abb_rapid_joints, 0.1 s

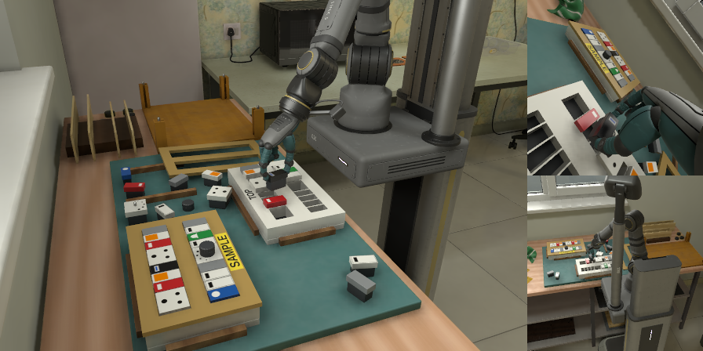R joints -58 5 -21 135 -63 13 81, 386 210 915, 0 0 -100, 97 25 0, 24, tips 14 14 105, 13 64 105, 5 37 52. Torso joints 536. Base. Camera 681 949 1321, -30 -83 -46, -94 34 0
MoveAbsJ [-57.8,4.9,-21.3,134.5,-62.6,13.0,81.1], vmax, fine, tool0;
g_MoveTo 24.4;
Set_thumb [13.5,13.5,104.8];
Set_index [13.2,63.6,105.5];
Set_middle [5.5,37.5,52.4];
Set_torso [536.2];
Set_base [0.0,0.0,0.0];

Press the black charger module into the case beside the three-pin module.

MoveAbsJ [-59.1,6.7,-22.3,133.6,-64.8,19.1,92.7], vmax, fine, tool0;
g_MoveTo 8.9;
Set_thumb [14.7,29.6,102.3];
Set_index [14.6,47.9,102.3];
Set_middle [5.5,37.5,52.3];
Set_base [0.0,-0.1,0.0];
